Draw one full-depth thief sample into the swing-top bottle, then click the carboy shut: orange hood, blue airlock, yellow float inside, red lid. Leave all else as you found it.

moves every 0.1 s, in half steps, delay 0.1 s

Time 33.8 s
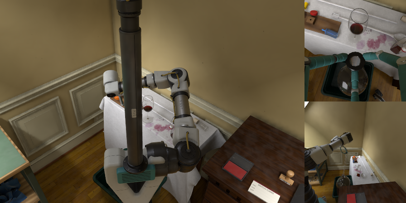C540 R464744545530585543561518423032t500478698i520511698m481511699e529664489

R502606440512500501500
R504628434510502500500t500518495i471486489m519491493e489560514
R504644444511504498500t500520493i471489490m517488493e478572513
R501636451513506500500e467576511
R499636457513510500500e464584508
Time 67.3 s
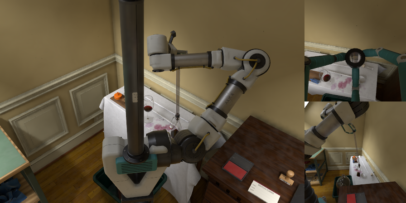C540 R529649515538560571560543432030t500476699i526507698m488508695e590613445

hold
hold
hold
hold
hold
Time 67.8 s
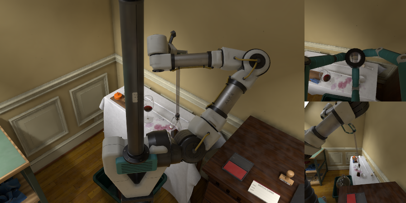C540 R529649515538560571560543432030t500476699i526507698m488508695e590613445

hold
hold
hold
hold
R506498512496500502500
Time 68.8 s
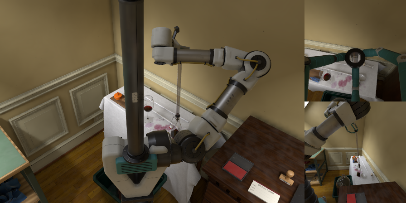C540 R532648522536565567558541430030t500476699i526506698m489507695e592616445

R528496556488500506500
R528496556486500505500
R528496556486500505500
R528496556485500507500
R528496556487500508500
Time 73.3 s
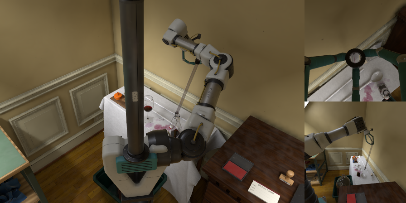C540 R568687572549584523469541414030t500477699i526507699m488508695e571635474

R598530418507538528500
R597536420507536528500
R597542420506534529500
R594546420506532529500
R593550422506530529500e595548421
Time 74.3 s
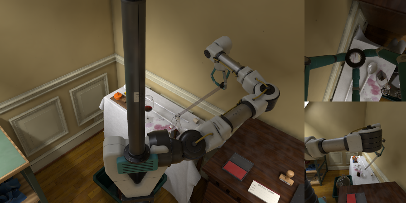C540 R602709542519597515420524445030t500477699i525507699m488508696e612651444

R461596533507520535500
R445598544508518533500i474485491m519486491e493520517
R443600547509516532500
R444604546509514532500
R448606544510510530500
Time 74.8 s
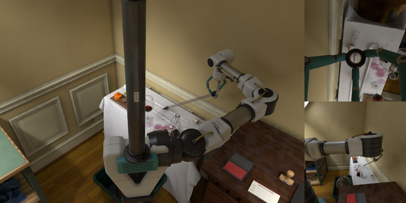C540 R593730550497598519410505457030t500477699i525508699m488508696e613657445

R450608540512508531500
R453610537513508530500
R455612534513506527500e489540519
R458614533513506527500i474485490m519487490e483538527
R460618530514504525500
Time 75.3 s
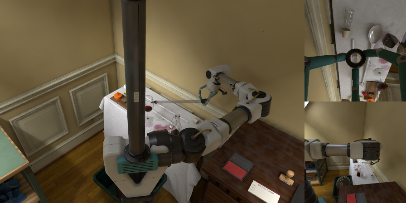C540 R582753559478594527408490463030t500477699i525508699m488508696e611664449

R464620528514504525500
R465622524514504525500
R468622523515502523500
R470624520513502522500e466576529
R473624517515502521500e461586533
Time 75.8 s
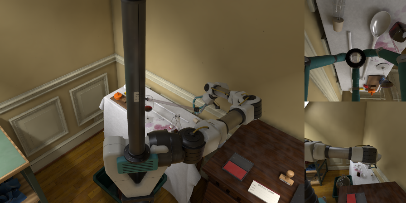C540 R574778566463586536410477463030t500477699i526507699m488508695e607675455

R477624515514502518500e455596531
R479622512514500518500e447608528
R481612509514500515500
R486594505510500513500i472485490m518488492
R490560500507500508500
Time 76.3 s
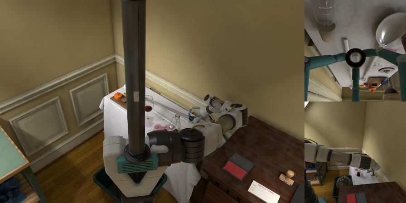C540 R569802571452576544414469461030t500477699i526507699m488508695e599693461

R495528496
hold
hold
hold
R497496498
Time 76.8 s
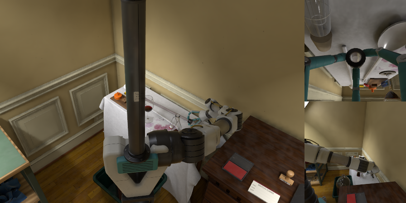C540 R569808571450574546414467460030t500477699i526507699m489509695e595702462

hold
R497500498501500498500
R496510499503500500500
R496522499505500504500
R496532499505498506500
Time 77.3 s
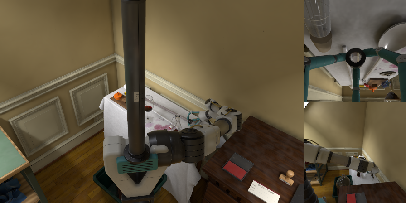C540 R569810571450573546414468460030t500477699i526507699m489509695e594702462

R498534499505500506500i471486489m517487492
R499534494506500505500e455560507
R498526493505500504500e460548503
R499516492503500502500e469534505
hold
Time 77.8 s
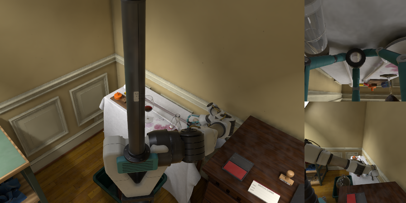C540 R568817572447569549416465458030t500477699i526507699m489509695e588712463

hold
hold
hold
hold
Rt500514496i478489493m513490495
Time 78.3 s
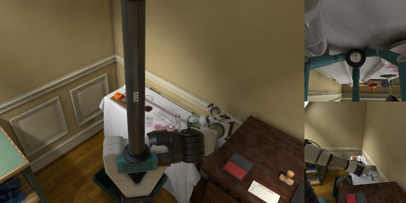C540 R568817572446569549416465458030t500477699i526507699m488509695e586714463

Rt500505499i492496498m505497499
Rt500499500i501500500m499500500
Rt500499500i501500500m499501500
Rt500498500i502501500m499501500
Rt500498500i503501500m498501500
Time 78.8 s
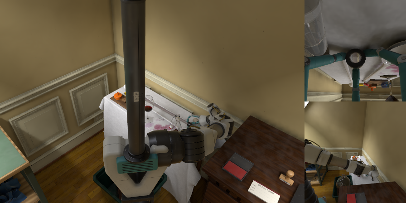C540 R569817572447569549416465458034t500475699i526509699m487510696e586714463

Rt500495500i506504500m493504501
Rt500493500i505507500m489505502
Rt500493500i504508501m490504503
R496494495t500494500i502507501m494503502
R498492496t500495501i500505501m496502502
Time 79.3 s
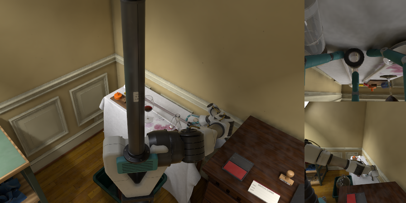C540 R568817572447569549416466458051t500468699i531516699m475515698e586713463

R498480496t500496501i499500500
R498464496
R494442501t500499500i499498500m499500500
R490424503t500501500i501500500m498501500
R492406504i501500500
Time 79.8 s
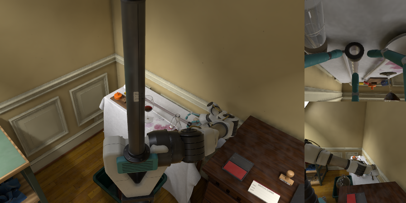C540 R568812572447569549416465458057t500463700i530517700m472517700e591710461

R501394498503500500500t500499500i503501500m496502500
R524380488507500498500t500495500i505503500m494504500
R546372474510500497500t500498500i502501500m498501500
R565366466512500494500t500495500i505503500m495503500
R573364462512502494500t500498500i502502500m498501500e575426426
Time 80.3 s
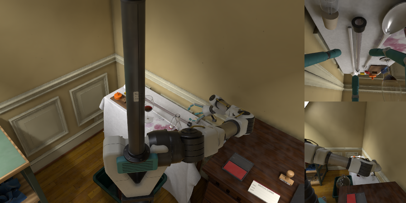C540 R573790571448568552416468457065t500461700i534519700m466520700e605697453

R575364463512502494500t500493500i506504500m493504500e565430426
R573372462512502494500t500491500i508504500m492504500e555440429
R565384466511500496500e543454432
R555402469511500496500i503502500e533466445
R539426477
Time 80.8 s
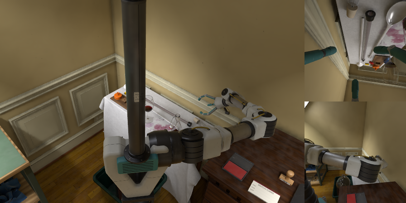C540 R588764564452566558414476456087t500450700i543525700m457525700e618683437

R526448485
R513470490503500500500
hold
hold
R497496498
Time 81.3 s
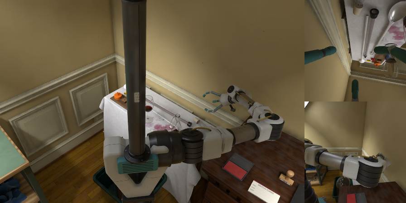C540 R593756562453565560413478455088t500450700i543525700m457525700e622679430

hold
hold
hold
hold
hold
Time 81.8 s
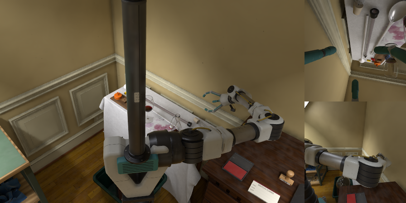C540 R593756562453564560413478455088t500450700i543525700m457525700e622679430

R497496498
hold
hold
B500502504
B499508514
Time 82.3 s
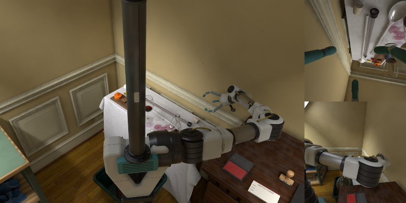C540 R593756562453564560413478455088t500450700i543525700m457525700e622679430

B497517528
B496526544
B494534557
B493540567
B492544573
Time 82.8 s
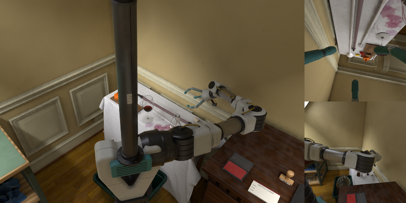C540 R556756572444564553421478443088t500450700i543525700m457525700e606679443

B492544576
B492543576
R502498497 B492540572
R505500496500500500500 B493536564
B494530553
